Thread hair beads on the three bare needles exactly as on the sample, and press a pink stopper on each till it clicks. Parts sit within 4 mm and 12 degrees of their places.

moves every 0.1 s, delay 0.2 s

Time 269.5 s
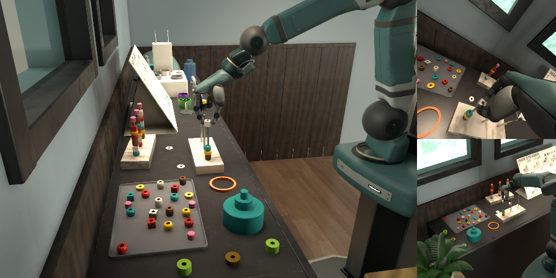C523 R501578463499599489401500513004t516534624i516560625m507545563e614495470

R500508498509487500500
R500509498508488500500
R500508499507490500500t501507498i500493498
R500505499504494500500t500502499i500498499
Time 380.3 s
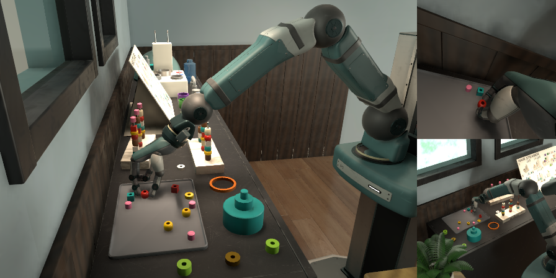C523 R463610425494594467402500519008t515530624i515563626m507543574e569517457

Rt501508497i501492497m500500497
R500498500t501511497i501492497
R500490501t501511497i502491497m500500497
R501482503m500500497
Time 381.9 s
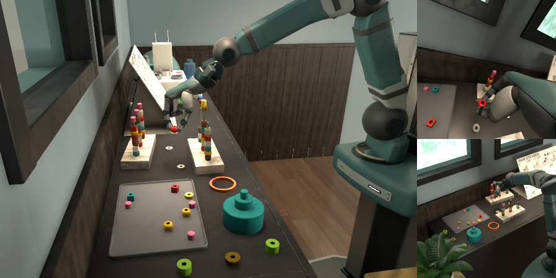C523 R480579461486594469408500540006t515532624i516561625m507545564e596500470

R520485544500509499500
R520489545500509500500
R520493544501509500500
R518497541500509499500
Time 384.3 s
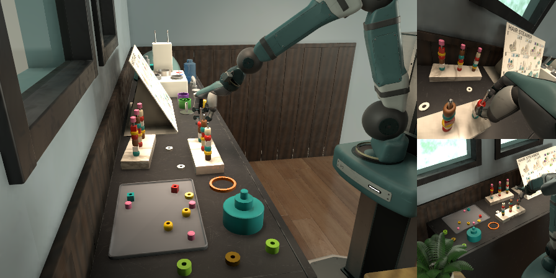C523 R496591496478594474422499562008t516530625i516561625m507545563e605497476

hold
Rt500499500m500499503
Ri500502500m500498507
Rm500498507
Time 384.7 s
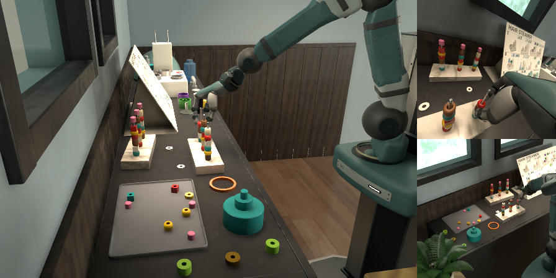C523 R496591496478594474422499562014t516526625i516565625m507545563e605497476

Rm500500504
Rm499501504
hold
Rt499500500
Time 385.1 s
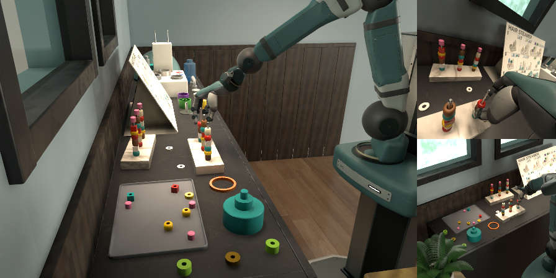C523 R496591496478594474422499562014t516527625i516567625m507544570e605497476

R500498500m500500502
R500487500
R500474500
R501463499m500500501
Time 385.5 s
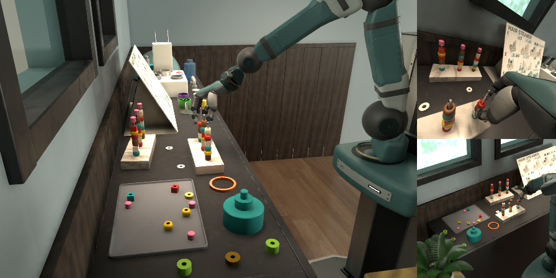C523 R496590496478594474422500562014t515527625i516567625m506544573e605497476

R499460495500499499500t500504500i499496500
R497470480502493498500
R495482464504486497500i500499500
R495492456505483496500t501507499i501495499m500500499
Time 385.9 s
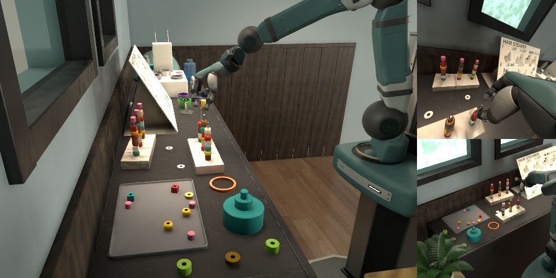C523 R495574494479594474420500561011t515529625i515565625m506544574e611496474

R495497454505483497500t500503499i500497499m500499500
R495500454505483498500t500505499i500494499m500500499
R495500454505483498500t500497501i500501501m500500501
R495501453505483498500t500497501
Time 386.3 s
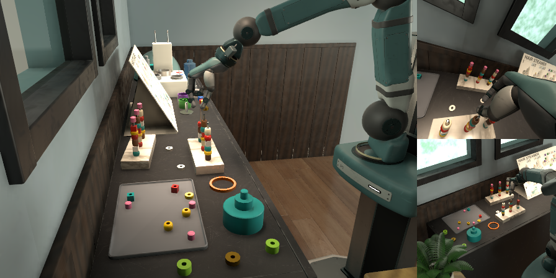C523 R494571476490597478408500539003t515534624i516561625m506543574e612496472

R495501453505483498500
R495505454506483499500
R496510454506483500500
R496519454505483500500
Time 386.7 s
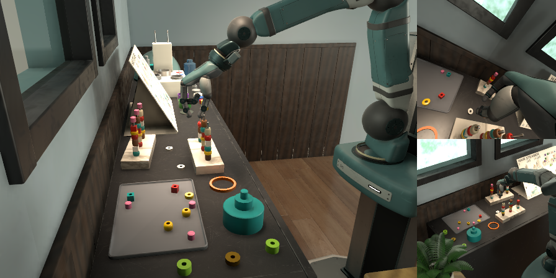C523 R492571457498599485401500514006t515532625i516562626m506544574e608496470

R496528455505484500500
R497536458505485501500
R498540462505486501500
R498540467504488501500
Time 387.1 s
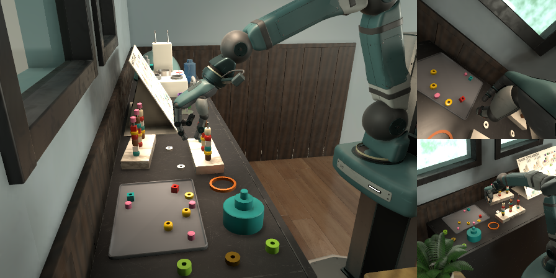C523 R490581439501600494401500489007t515532625i516562626m506544574e600498466

R498538472503490501500
R499532481502494501500
R500524490501497501500
R501513496
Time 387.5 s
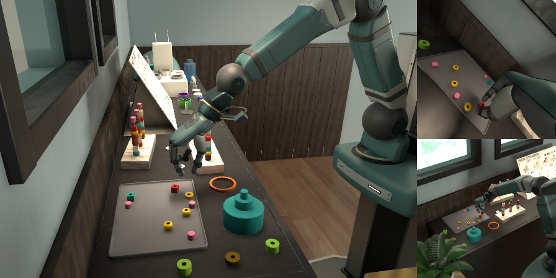C523 R489598426501600500404501472007t515531625i516562626m506544574e591503461

hold
hold
R500500500
R500501500500500500500
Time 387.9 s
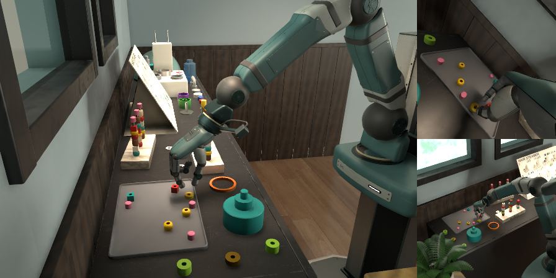C523 R489603424500600500405500470007t515531625i516562626m506544574e587504459

R500506499
R499511498
R499512499
R500510500
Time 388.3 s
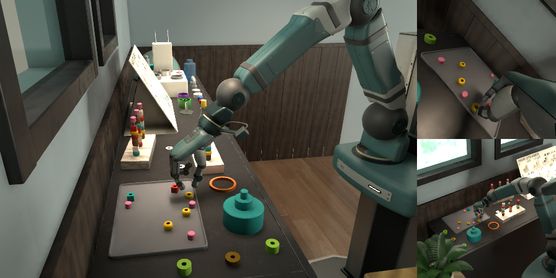C523 R489605424500600500405500470007t515531625i516562626m506544574e587505459

R498505499
R495501498
R494500498
R494500499
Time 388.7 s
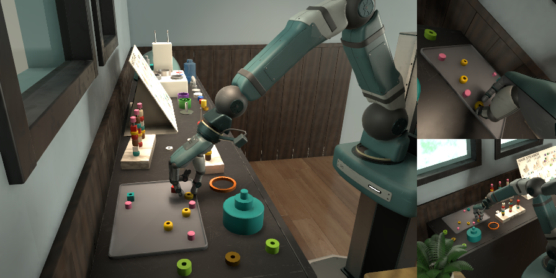C523 R488608424500600500405500470007t515531625i516562626m506544574e584506458

R494500499
R494500498
R494500498
R495500498t500495500i499505500
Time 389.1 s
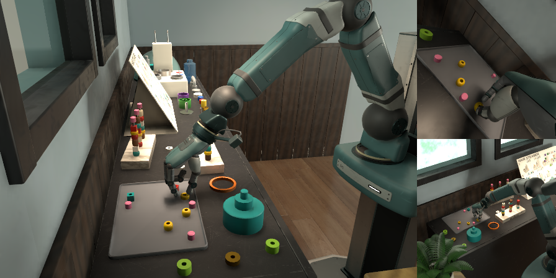C523 R486608423500600500405500470007t515531625i516562626m506544574e583507457

R499500500t500493499i499506500
R503499501t500495500
R503499501t500498500i500502500
hold
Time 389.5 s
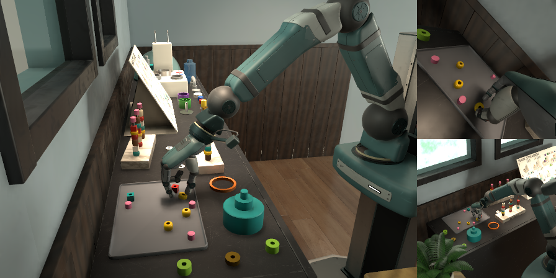C523 R484608422500600500405500470014t515526624i515566626m506544575e581508457

R500500500
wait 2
R500504500
R500507500t500506500i500494500
R500505500
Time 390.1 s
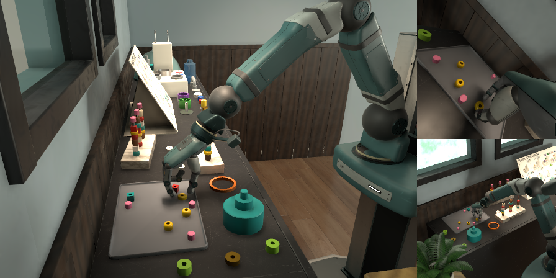C523 R485608423500600500405500470015t515525625i515567626m506544575e582508457

R500502501t500506500i500494500
Rt500505500i501493500
Rt500502499i500496499
Rt500506498i501492497m500500498
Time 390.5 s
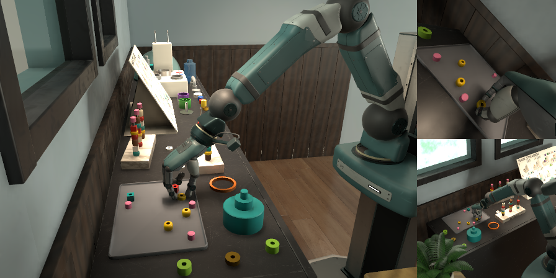C523 R485610423500600500405500470008t515530625i515563626m506544575e581508457

Rt501510497i502489496m500500497
Rt501511497m500500497
R500499500t501512497i502490497m500500497
R500490500m500500497
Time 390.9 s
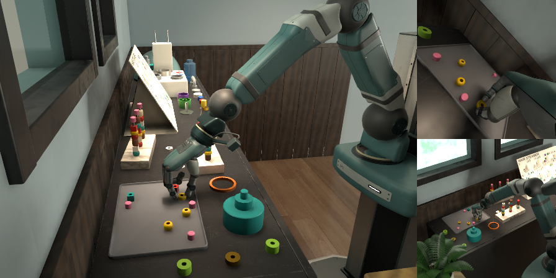C523 R485610423500600500405500470007t515531624i516560625m506544573e581508457

R500479503500501500500t501511497m500500497
R502469513500503500500
R504465525500504500500m500500497
R505464534500506500500
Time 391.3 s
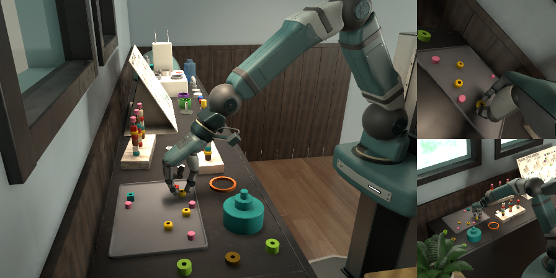C523 R485606423500600500404500470006t515532624i516561626m506544569e583507458

R505464539500507500500m500500497
R505465541500508500500
R505465542500508499500m500500497
R506467544500508499500
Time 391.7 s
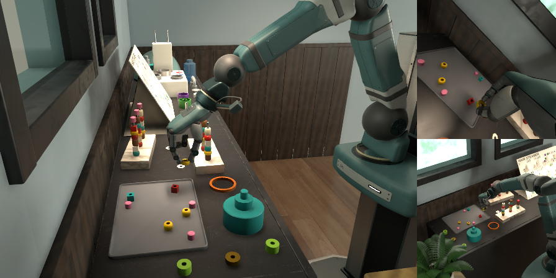C523 R487590436500600500402500479006t515532624i516561626m506544566e593501464

R506470547500509500500
R506476550500510500500
R506482552501510500500
R507489555501511500500
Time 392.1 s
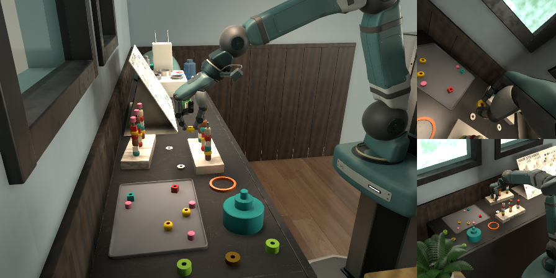C523 R490576455500600499400500492006t515532624i516561626m506544563e603498469

R507494556500512500500
R507498555500511499500
R506501551501510499500
R505505539501508500500
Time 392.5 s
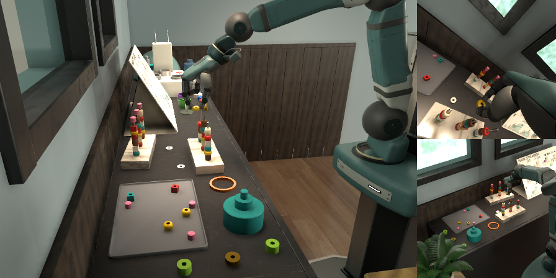C523 R493570477500600499400500509006t515532624i516561626m506544563e608497472

R504509526500505500500
R502507514
Rt503511497m500501499
hold
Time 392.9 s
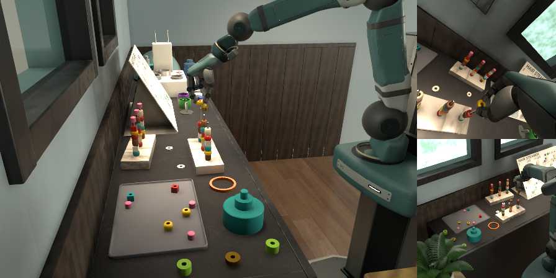C523 R495572494500600499402500521006t515532624i516561626m506544563e608497474

R500500501500500500500
hold
hold
R500502500
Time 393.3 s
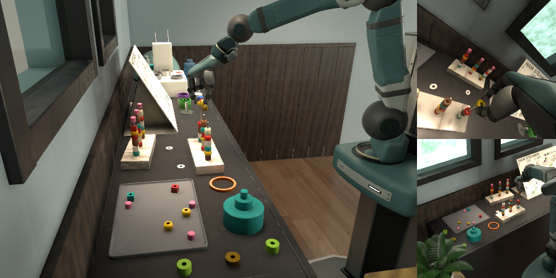C523 R495573495500600500402500521006t517532624i516561626m506545562e607497474

R500506500
R500508500t500511497
R500509500
R500511500499502501500
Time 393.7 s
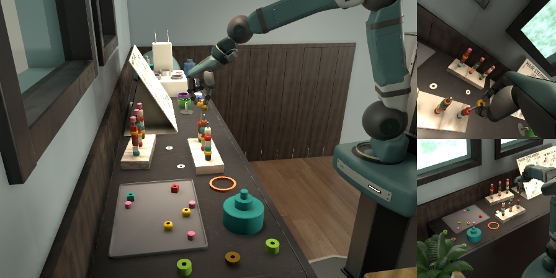C523 R495574495500600500402500521006t517532624i516561626m506545562e607497474

R500512500497505501500
R500514501495508502500
R500516502493510502500
R501516501495508502500
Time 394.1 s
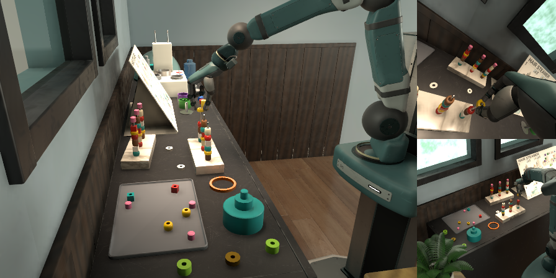C523 R495578495500600498403500525006t516532624i516561626m506545562e606497475

R500516501497504501500t500508498i500492498
R500510500t500503499i500497499
Rt500499500i500501500
Rt500497500i500503500
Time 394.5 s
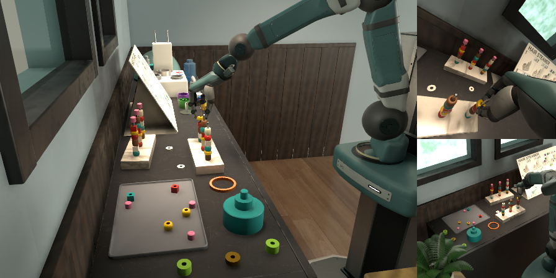C523 R495585495496599490406500535007t516532624i516561626m506545562e604498475

Rt500495500i500505500
Rt500495500i500506500m500499505
Rt500498500i500504500m500499504
Rt499500500m500498508
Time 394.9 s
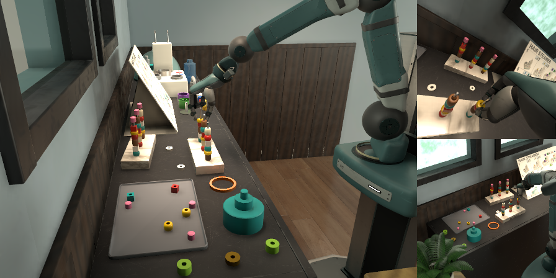C523 R495586495496599490406500535011t516528625i516564626m506545562e604498475

Ri499500500m500499507
Rm500500506
hold
Rm500501502
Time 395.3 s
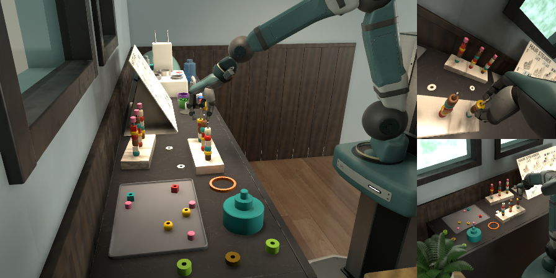C523 R495586495496599490406500535014t515526625i516568626m507543571e604498475

hold
R500498500
R500487500
R500475499
R499468492500499500500
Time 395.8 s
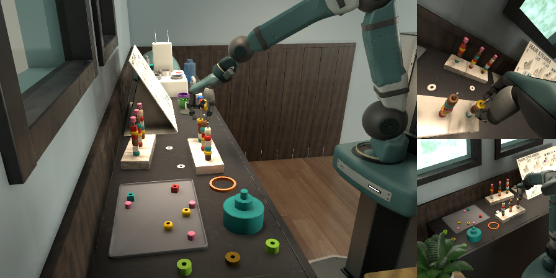C523 R495586495496599490406500535015t515526625i515568626m507544574e604498475

R496468483499497501500t500502500i500497500
R492479468498495501500t501506499i501493499m500500499
R489491455498493500500t500502500i500498500m499500500
R487500448498492500500
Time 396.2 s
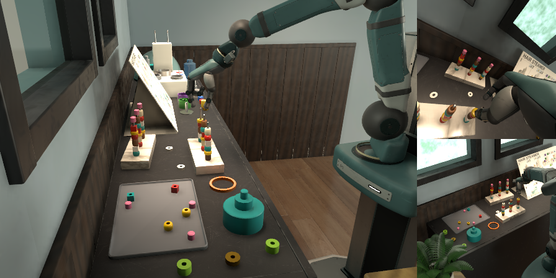C523 R494574491496599490406499533014t515527625i515567626m507544574e608497474

R487505446497492501500m500500501
R488511447497493501500
R489518449497493501500
R489526452497493501500
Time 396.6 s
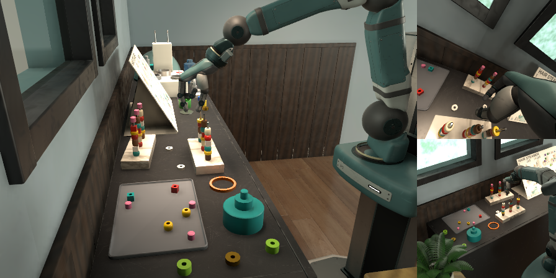C523 R489572471497599486403500523011t515529625i515565626m506544574e605497471

R490531454498494500500
R490534456498495500500
R491535458498495501500
R492534461498495501500
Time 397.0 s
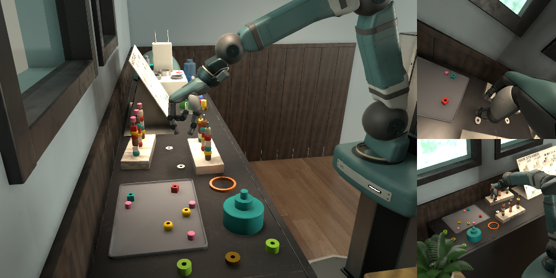C523 R484582450498598483401500513011t515529625i515565626m506544574e597500468

R493531467498496500500
R495527478
R498523489499499501500
R500513495
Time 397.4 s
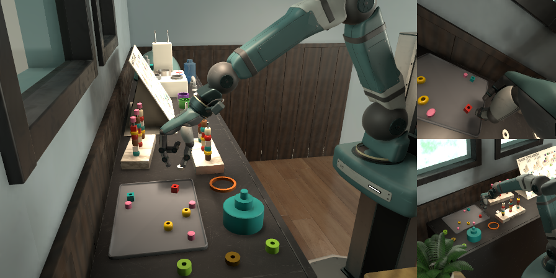C523 R481597434499598480400500505011t515529625i515565626m506544574e586504463

R501504498
hold
hold
R499504500
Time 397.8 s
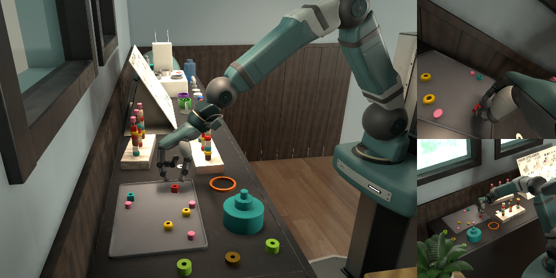C523 R480603431499598479400500504011t515529625i515565626m506544574e583506461

R499509500
R500510501
R500509501
R500508500
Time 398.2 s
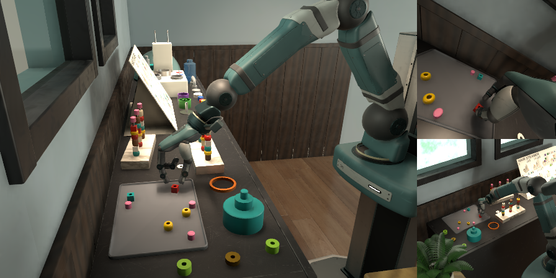C523 R480605431499598479400499504011t515529625i515565626m506544574e582507461

R500507500
R500504500
hold
R500500500
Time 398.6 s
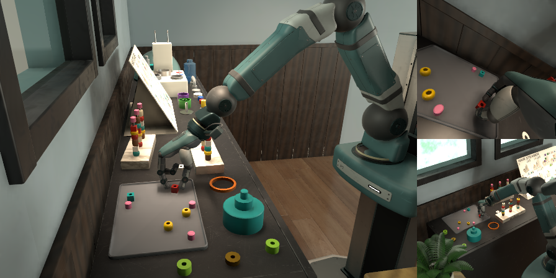C523 R480609431499598479400500505011t515529625i515565626m506544574e580508460

Rt500506500i501493500
hold
Rt500506500i501493500
Rt500502499i500496499
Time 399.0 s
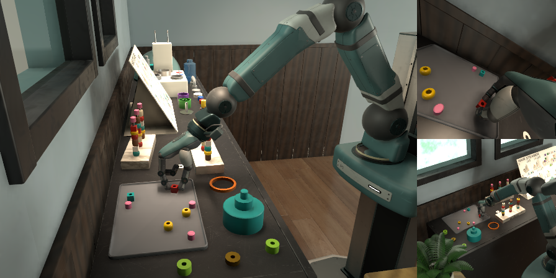C523 R480609431499598479400499505007t515531625i516562626m506544574e580508460

Rt501506498i501493497m500500499
Rt501510497i502489496m500500497
R500495500t501512496i502489496
R500486500m500500497
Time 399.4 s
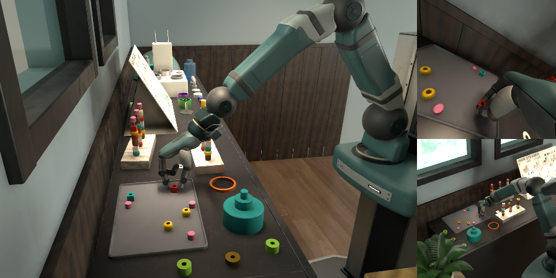C523 R480609431499598479400499505005t515532625i516559626m506544574e580508460

R502476506500501499500m500500497
R504469516500503499500m500500497
R506466525500505500500
R507466531500506500500m500500497
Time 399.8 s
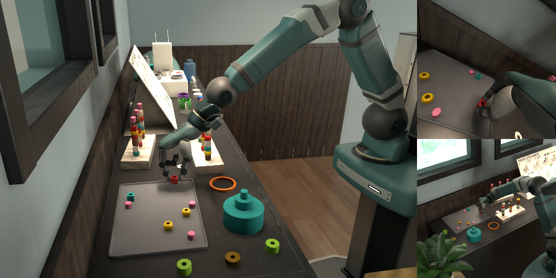C523 R480602433499598479400500506004t515533624i516559626m506544570e583506461

R508466535500506500500
R508465537500507500500
R509466538500507499500t502511497m500500497
R509468540501507499500
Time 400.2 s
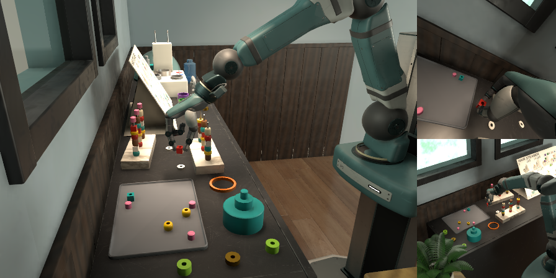C523 R484587447496598479401500515004t515533624i516559626m507544567e593501466

R509473543501508500500
R510478545500509500500m500501498
R511484548500510500500
R512491550500510500500
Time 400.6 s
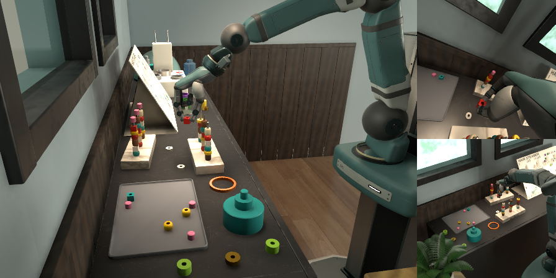C523 R488574464494598480404500527004t515533624i516559626m507544564e603498470

R511496550500510499500
R511498548500510499500
R509502540501508500500
R507507528501505500500
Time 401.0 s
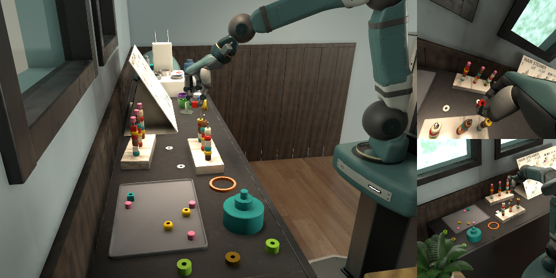C523 R492570484492598481409500542004t515533624i516559626m507545563e609496473

R503507517500503500500
R501504508500502500500
hold
hold
